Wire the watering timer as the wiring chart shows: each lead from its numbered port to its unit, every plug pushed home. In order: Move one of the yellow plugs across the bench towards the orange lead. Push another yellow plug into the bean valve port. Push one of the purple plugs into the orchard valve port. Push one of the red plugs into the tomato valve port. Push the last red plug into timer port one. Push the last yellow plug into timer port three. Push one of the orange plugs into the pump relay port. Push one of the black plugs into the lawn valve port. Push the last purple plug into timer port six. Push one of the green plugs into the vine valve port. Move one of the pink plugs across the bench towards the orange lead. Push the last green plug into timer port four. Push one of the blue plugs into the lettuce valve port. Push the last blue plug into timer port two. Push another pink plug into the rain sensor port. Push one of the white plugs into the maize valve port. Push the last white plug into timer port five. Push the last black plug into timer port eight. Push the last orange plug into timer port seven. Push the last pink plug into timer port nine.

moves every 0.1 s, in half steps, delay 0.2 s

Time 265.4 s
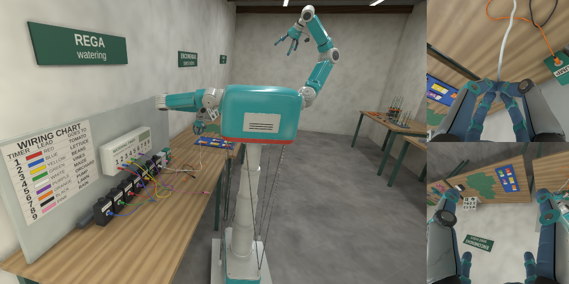C521 R609475627469577556406485468126t500427623i572500623m500572623r428500623e674489605 L470634626486597519483517403007t500508620i507500621m500487624r486500624e423566575

B499511580
B500512584
L499496497 B500514586
B501517584
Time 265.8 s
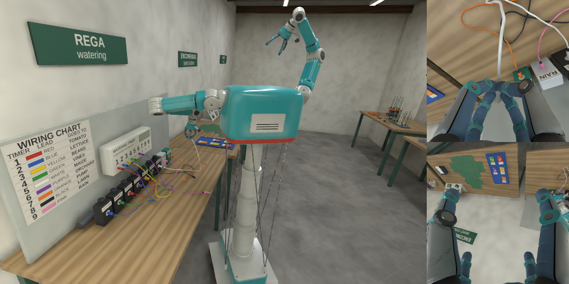C521 R593475634456577547416485447126t500427623i572500623m500572623r428500623e661489627 L457634601482597516506517402007t500508620i507500621m500487624r486500624e424566542

B502519585
R497498501 B502520582
B502522576
B502523572
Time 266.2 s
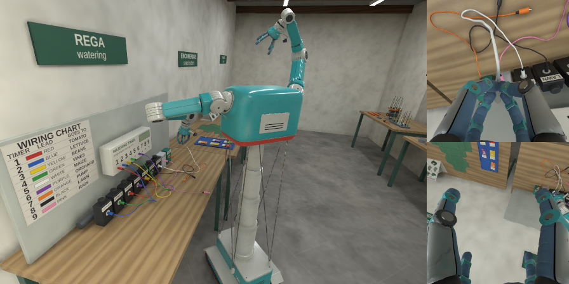C521 R576475638447577536430485430126t500427623i572500623m500572623r428500623e642489648 L451634576479597512527517405007t500508620i507500621m500487624r486500624e433566506

B501526564
B501528556
B500529556
L500498500 B500530549
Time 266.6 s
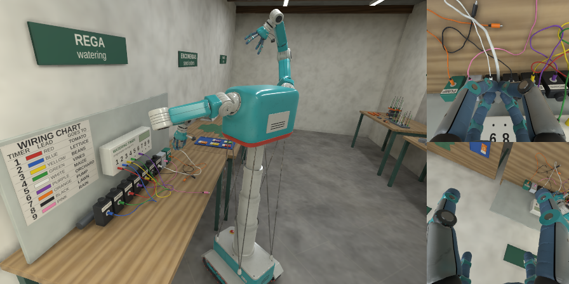C521 R559475639441577525446485417126t500427623i572500623m500572623r428500623e621489663 L450634553477597507546517413007t500508620i507500621m500487624r486500624e446566480

B500532543
B500533538
B499535525
B498535517
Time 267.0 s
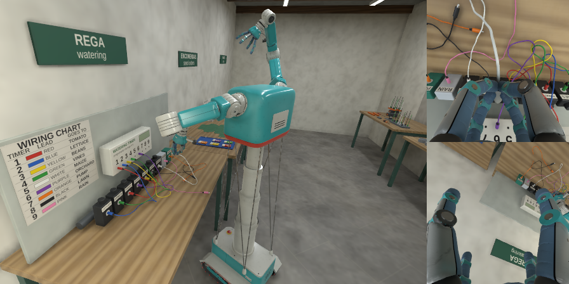C521 R547475638438577516459485410126t500427623i572500623m500572623r428500623e605489671 L451634537477597504558517421007t500508620i507500621m500487624r486500624e458566465

R507496497 B498536514
L504496498
hold
hold
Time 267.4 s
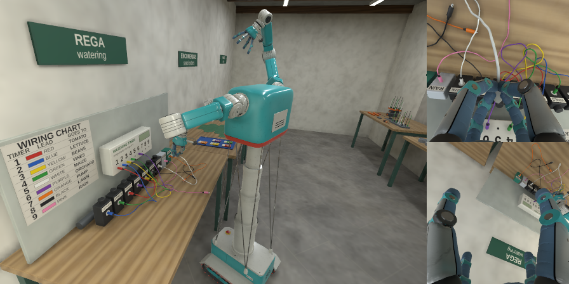C521 R545475638437577514461485409126t500427623i572500623m500572623r428500623e601488672 L452634534476597503561517422007t500508620i507500621m500487624r486500624e461566462

hold
L502496501
R503496499
hold
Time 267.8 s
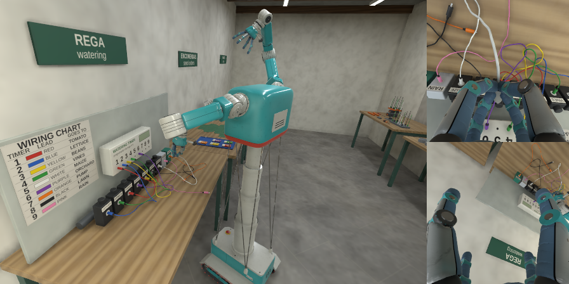C521 R544475638437577514461485409126t500427623i572500623m500572623r428500623e601489672 L452634534477597503561517422007t500508620i507500621m500487624r486500624e461566462

hold
L480498501 B500500500
L456496505500502500500
L430494509500508500500
R498498499 L415490502502512501500
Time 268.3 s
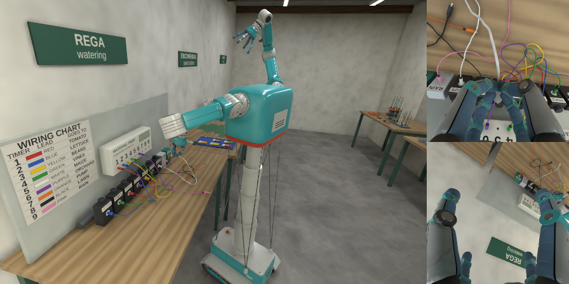C521 R545474639437577515460485409126t500427623i572500623m500572623r428500623e602488673 L448634536476597503560517422007t500508620i507500621m500487624r486500624e459566464

L400490499501514503500
R505496492 L385494508501514503500
L381508520
L386522524500504500500t500488492i479500484m500528480r528500480
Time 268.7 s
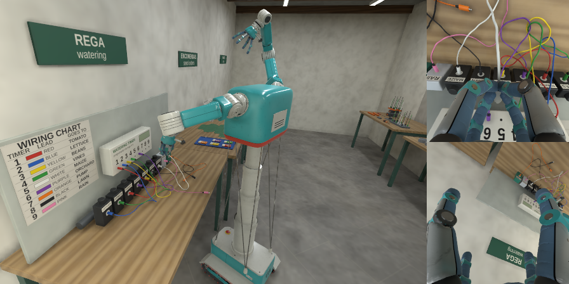C521 R545475638437577514461485409126t500427623i572500623m500572623r428500623e601488673 L426633536476597505552517416007t500508620i507500621m500487624r486500624e458565467

R499498502 L405528521t500486490i476500481m500531477r531500477
L426526514t500484489i474500478m500533474r534500474
L447520511t500483488i472500477m500534473r535500473
R507496497 L463514509
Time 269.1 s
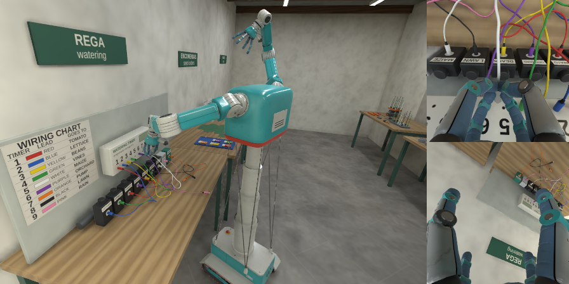C521 R544475639438577514461485409126t500427623i572500623m500572623r428500623e601488672 L406638540477597506551517416007t500508620i507500621m500487624r486500624e454572477

L478508507t500485490i475500480m500532476r532500476
Lt500489493i480500486m500527482r527500482
hold
hold
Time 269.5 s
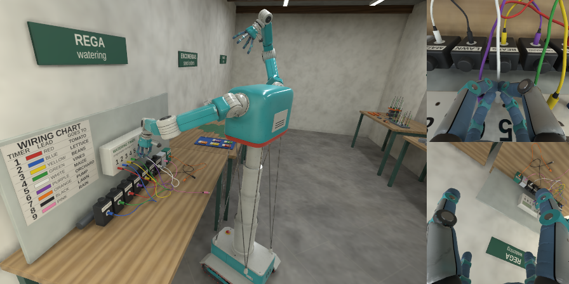C521 R544475638437577514461485409126t500427623i572500623m500572623r428500623e601489673 L399641541477597506551517416007t500507620i507500621m500487624r486500624e453574482

hold
hold
L500496493
L499496487
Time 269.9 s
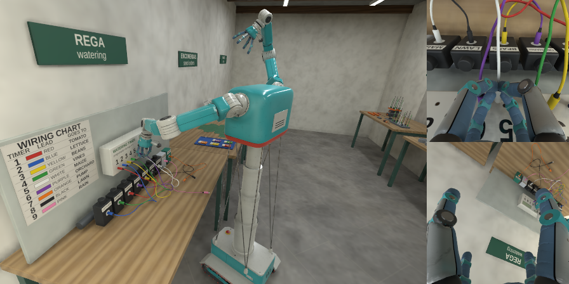C521 R545475638437577514461485409126t500427623i572500623m500572623r428500623e601489673 L399641541477597506551517416007t500508620i507500621m500487624r486500624e453574482

L500496486
L500496488
L500496493500502500500
hold
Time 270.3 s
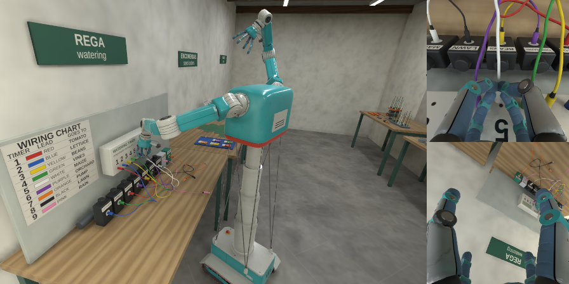C521 R544475638437577514461485409126t500427623i572500623m500572623r428500623e601489673 L399641539477597505551517416007t500508620i507500621m500487624r486500624e453573480

hold
hold
L498494499499498494500
L493492500496498488500
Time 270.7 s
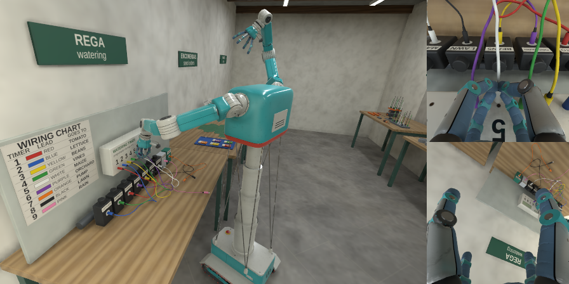C521 R544475638437577514461485409126t500427623i572500623m500572623r428500623e601489673 L398641539477597506550517415007t500508620i507500621m500487624r486500624e453573480

L489494502
L488496504499500497500
L489496502
L489494502
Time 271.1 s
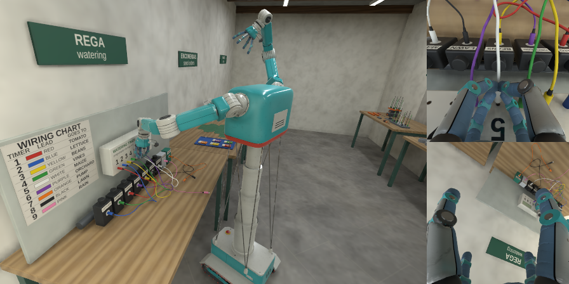C521 R544475639437577514461485409126t500427623i572500623m500572623r428500623e601489673 L396641539482598504552513416007t500508620i507500621m500488624r486500624e452574483

L486496503t500487491i477500483m500529479r530500479
L483496503t500484490i475500480m500532476r533500476
L482496505t500482487i472500476m500534472r535500472
L481496504
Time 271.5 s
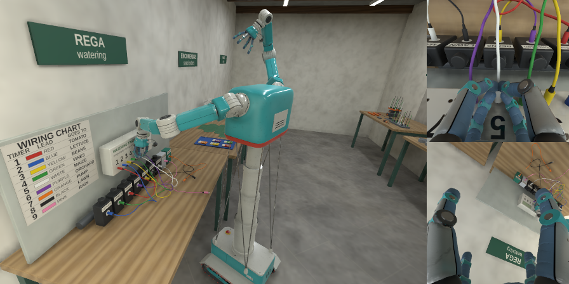C521 R545475638437577514461485409126t500427623i572500623m500572623r428500623e601489673 L395641539483598504552512416007t500508620i507500621m500488624r486500624e451574485

L483496503
L489496502
L494496501
L500496500
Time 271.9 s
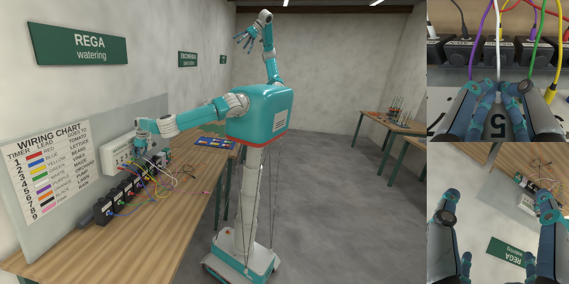C521 R545475638437577514462485409126t500427623i572500623m500572623r428500623e601489673 L394641539483598504552512415006t500507620i507500621m500488624r486500624e451574487

L504496498
L506496499
Lt500488492i478500484m500528481r529500481
Lt500487491i477500483m500529479r530500479
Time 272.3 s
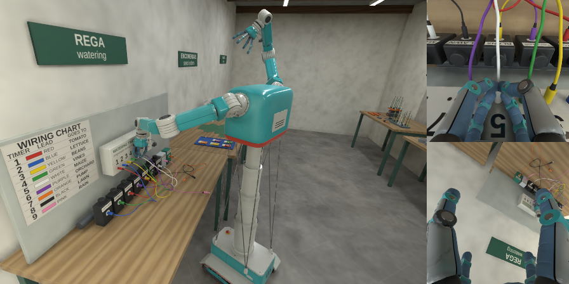C521 R544475638438577514461485409126t500427623i572500623m500572623r428500623e601489673 L394641539482598504552513416006t500507620i507500621m500488624r486500624e451574485

Lt500485490i474500480m500532476r533500476
L506496499t500483487i472500476m500534472r535500472
Lt500483488i473500477m500534473r535500473
Lt500490492i481500485m500525481r526500481
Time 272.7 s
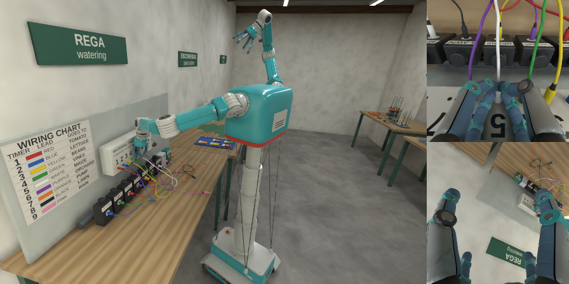C521 R544475638437577514461485409126t500427623i572500623m500572623r428500623e601489673 L394641539482598504552513416006t500507620i507500621m500488624r486500624e451574485

Lt500504500i500500497m500506494r507500494
Lt500515503i515500502m500491499r492500499
Lt500517504i518500503m500488500r490500500
Lt500516503i517500503m500487501r489500500
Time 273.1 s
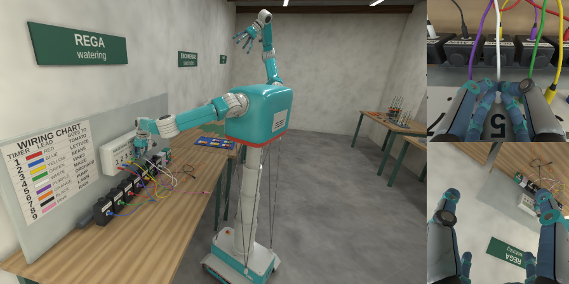C521 R544475638437577514461485409126t500427623i572500623m500572623r428500623e601489673 L394641539482598504552513416012t500511620i509500620m500486622r485500623e451574485

Lt500506501i508500501m500489501r494500501
Lt500501500i502500500m500491500r498500500
Lt500498500
Lr501500500
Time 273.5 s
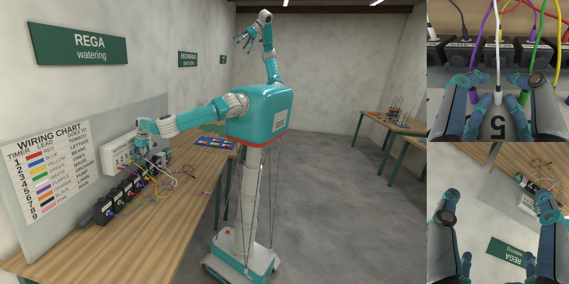C521 R545475638437577514461485409126t500427623i572500623m500572623r428500623e601489673 L395641539482598504552513415035t500525623i524500623m500477622r475500623e452574485

L499490502m500494501
L513476499
L529464495
L554452497m500502501
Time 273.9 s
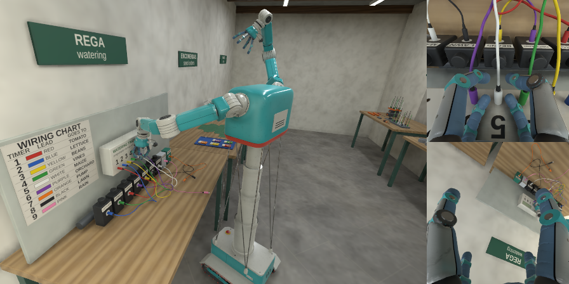C521 R544475639437577514461485409126t500427623i572500623m500572623r428500623e601489673 L397638539482598504552513415039t500524623i524500623m500472623r476500623e452573483

L575446502501496498500m500505500
L589464513502482494500
L592490527503464492500e503496492
L583514530502446489500e500518512
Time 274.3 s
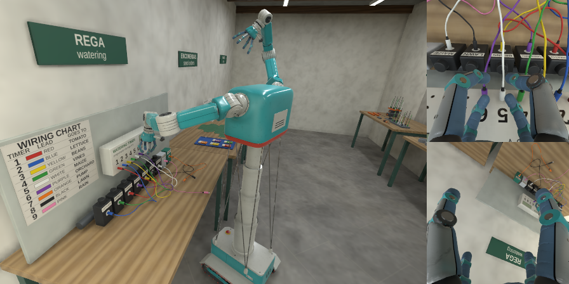C521 R545475638437577514461485409126t500427623i572500623m500572623r428500623e601489673 L413630541483599503560513421035t500524623i524500623m500475623r476500623e454568476

L570526529503436488500e501532517
L562536526503432488500
L556538525502430489500
L553540525501430491500
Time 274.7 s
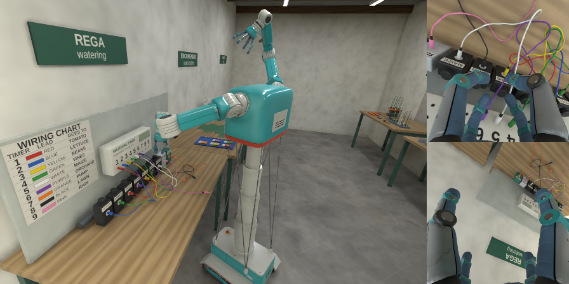C521 R544475639437577514461485409126t500427623i572500623m500572623r428500623e601489672 L427636547489599500587509451034t500524623i524500623m500476623r476500623e454574479

L550540523498430492500
L547540524498428492500
L544540524497428493500
L540542524494428494500
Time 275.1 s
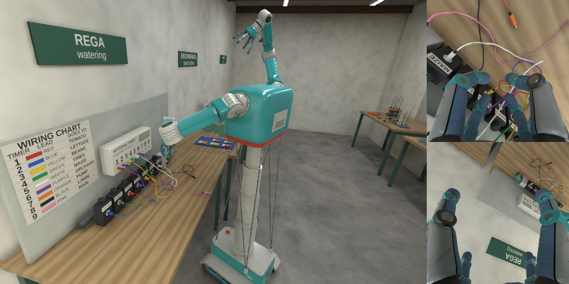C521 R544475638437577514461485409126t500427623i572500623m500572623r428500623e601489672 L437646552496600496600504502034t500524623i524500623m500476623r476500623e456584485

L540540524494428494500
L538540525493430496500
L537540524491430496500
L536540526491430496500
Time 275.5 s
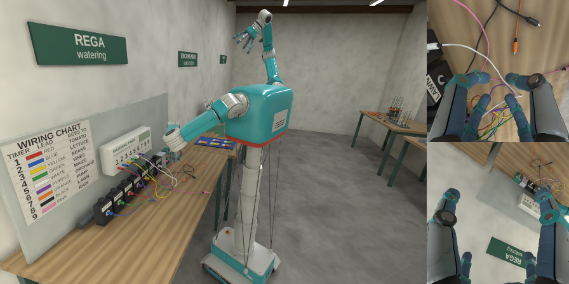C521 R544475638437577514461485409126t500427623i572500623m500572623r428500623e601489672 L446655557503600492585502552034t500524623i524500623m500476623r476500623e460595492

L537540527489430498500
L540540526487430498500
L542538527487430498500e529536540
L545536530486434500500e530532539
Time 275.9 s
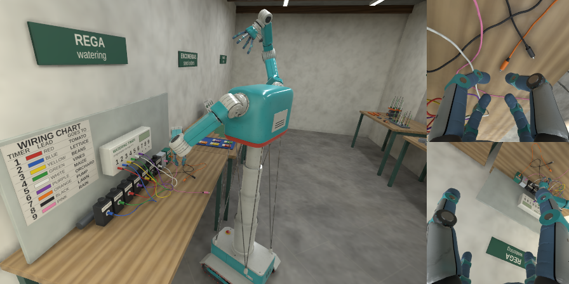C521 R544475638437577514461485409126t500427623i572500623m500572623r428500623e601489672 L454665563511599487548506588034t500524623i524500623m500476623r476500623e466605501

L549534527487440501500
L552530527489452502500
L550528526492464502500
L540528519496482499500
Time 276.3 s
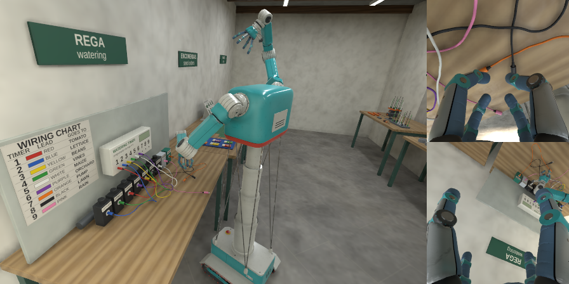C521 R544475638437577514461485409126t500427623i572500623m500572623r428500623e601488672 L464673569517597484506515599034t500524623i524500623m500476623r476500623e473612509

L528526511498494499500e526518515
L514514504
L506502502
hold
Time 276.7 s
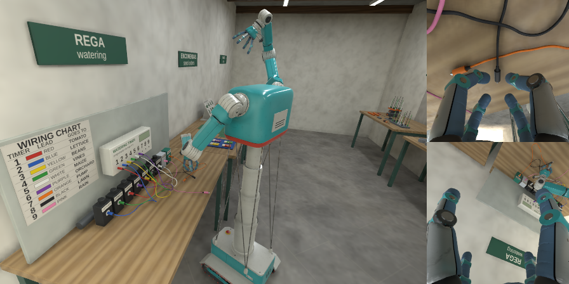C521 R544475638437577514461485409126t500427623i572500623m500572623r428500623e601488673 L470678572518597483497517598034t500524623i524500623m500476623r476500623e478616512

hold
hold
L500500500t500495500i496500500m500504500r504500500
L501518496t500494500i495500500m500505500r505500500
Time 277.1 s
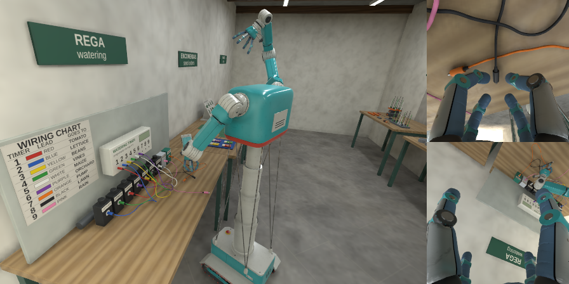C521 R544475638437577514461485409126t500427623i572500623m500572623r428500623e601488673 L470678572518597484497517598034t500524623i524500623m500476623r476500623e478616512

L501536491499500502500t500494500i495500500m500505500r505500500
L501542491t500494500i495500500m500505500r505500500
L502536497t500494500i495500500m500505500r505500500
L501526498t500494500i494500500m500505500r505500500
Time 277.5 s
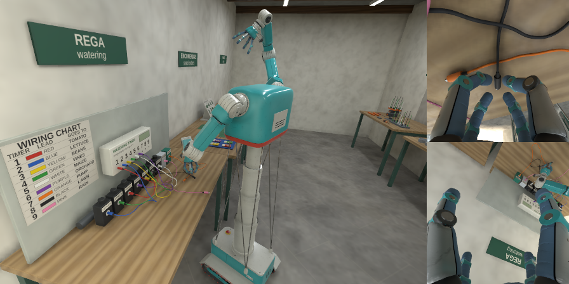C521 R545475638437577514461485409126t500427623i572500623m500572623r428500623e601488673 L470686571518597483497518598021t500516624i518500623m500482623r482500623e480617513

L501514498t500494500i494500500m500505500r506500500
L501506498t500494500i494500500m500506500r506500500
L501502498t500494500i494500500m500506500r506500500
L501504498t500498499i498500499m500503499r503500499
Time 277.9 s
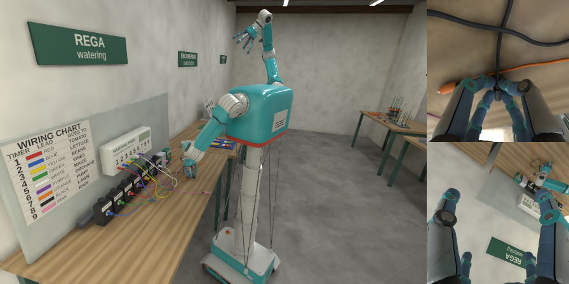C521 R545475638437577514461485409126t500427623i572500623m500572623r428500623e601488673 L470690571518597483497518598010t500509624i513500624m500486624r487500624e481617514

L502506497t500488493i484500491m500517491r517500491
L502506497t500482489i476500484m500525484r525500484
Lt500483490i477500486m500525485r525500485
Li476500485m500526484r526500484
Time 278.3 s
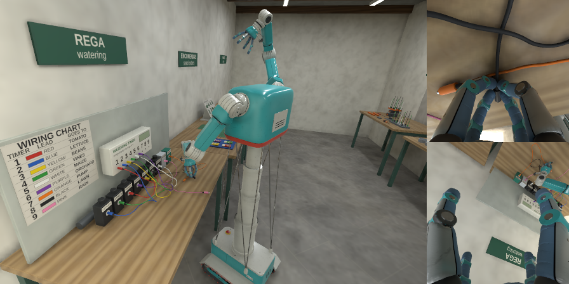C521 R545475638437577514461485409126t500427623i572500623m500572623r428500623e601488673 L470690571518597483497517598007t500506623i510500623m500486624r487500624e481617514

Lt500484490m500527483r527500483
Lt500483489i475500484m500529482r528500482
L502504497t500482488i474500482m500530480r529500480
hold
Lt500481487i472500480m500532478r531500478
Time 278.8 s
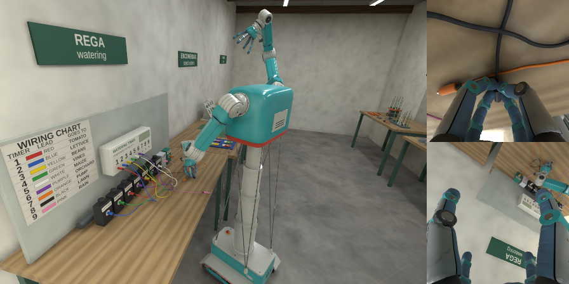C521 R545475638437577514461485409126t500427623i572500623m500572623r428500623e601488673 L470690571517597483497517598007t500506623i510500623m500486625r488500625e481617515

Lt500480486i471500479m500533477r532500477
Li471500478m500534476r533500476
Lt500479485i470500477m500535474r533500474
Lt500478484i469500476m500535473r534500473
L502502497t500478483i468500474m500536471r535500471
L502494497
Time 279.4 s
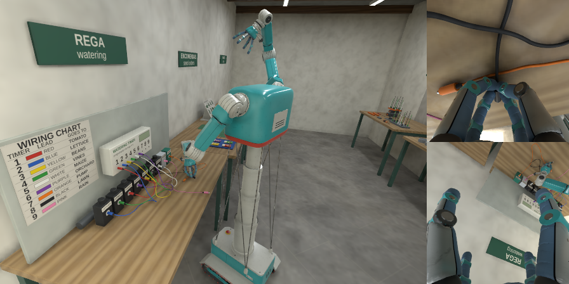C521 R545475638437577514461485409126t500427623i572500623m500572623r428500623e601488673 L470690571517597483497517598006t500505622i509500623m500486625r488500625e481617515

L502482497e508506491
L501466498e511508490
L503460499e505504492
L500466500
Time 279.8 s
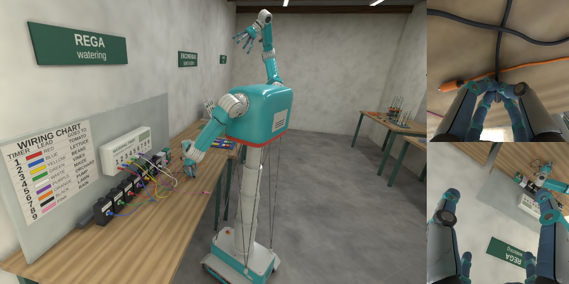C521 R544475638437577514461485409126t500427623i572500623m500572623r428500623e601489672 L470685571518597483497517598006t500505622i508500623m500486625r488500625e482618513

L500476500
L500486500
hold
hold
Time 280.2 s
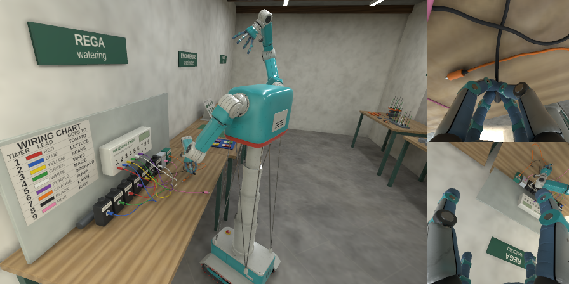C521 R544475638437577514461485409126t500427623i572500623m500572623r428500623e601489672 L470682571517597483497518598006t500505622i508500623m500486625r488500625e482618512

L489480498
L478464497502504501500
L463456495504518501500
L454456494510534499500
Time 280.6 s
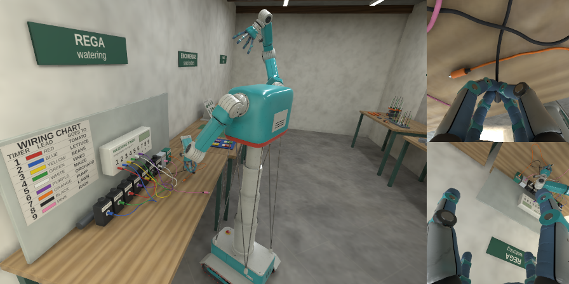C521 R545475638437577514461485409126t500427623i572500623m500572623r428500623e601489672 L468678571517597483498517599006t500505622i508500622m500486625r488500625e480617512

L452456493513550499500
L457458493513562502500
L464460493515568503500
L468460494515568503500
